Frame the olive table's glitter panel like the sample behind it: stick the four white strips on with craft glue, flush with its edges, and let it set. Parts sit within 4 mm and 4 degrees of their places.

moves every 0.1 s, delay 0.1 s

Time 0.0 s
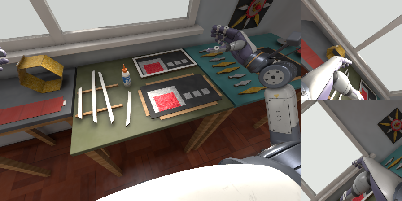C551 R554553361408506538535477591096t515488623i521606624m504606625r487607622l472604602e608614263 L410539316565519574575472441096t515512623i521394624m504394625r487393622l472396602e360569207

hold
Lm500502500
Li498500500m500519499r500511501l500502501
Li496500500m500544485r500542494l502524507
Li495500500m502555462r502563467l506554496
Lm502540457r503550448l507561468
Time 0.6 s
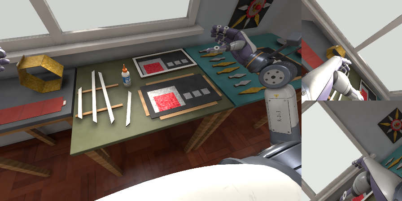C551 R554553361408506538535477591096t515488623i521606624m504606625r487607622l472604602e608614263 L410539316565519574575472441080t515512623i517394624m504440609r488438613l474424609e360569207

Li498500500m502517470l505538455
Lm501504487l501511465
Lm500501494l500500486
Lm500500495r500500498l501500496
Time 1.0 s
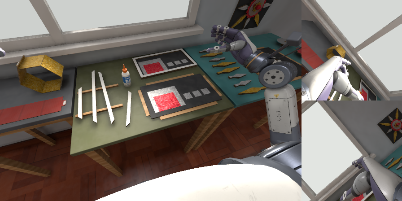C551 R554553361408506538535477591096t515488623i521606624m504606625r487607622l472604602e608614263 L410539316565519574575472441072t515512623i515395624m506457578r490460570l478462563e360569207

R500499500 L500499500r500499496l501499497
R500495500e500495500 L500495500r500500498l501500498e500495500
R500490500e500490500 L500490500r500500498l500500499e500490500
R500485500e500484499 L500485500r500500498l500499499e500485500
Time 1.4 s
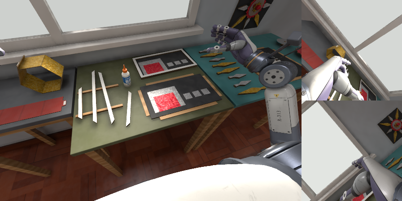C552 R554553361408506538535477591096t515488623i521606624m504606625r487607622l472604602e608614263 L410539316565519574575472441072t515512623i515394624m506456574r490460568l479462561e360568207

R500481500e500480499 L500481500e500481500
R500476500e500477501 L500476500e500476500
R500472500e501474503 L500472500e499472501
R500471500e502474504 L500471500e499471501
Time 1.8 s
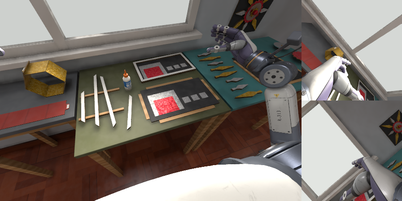C551 R554552361408506538535477591096t515488623i521606624m504606625r487607622l472604602e608614264 L410538316565519574575472441072t515512623i515394624m506456574r490460566l479461559e360568207

R500473500e501475502 L500473500e499473501
R500476500e500476500 L500476500e500476500
R500477500e500476499 L500477500e500477500
R500477500e500476499 L500476500e500476500
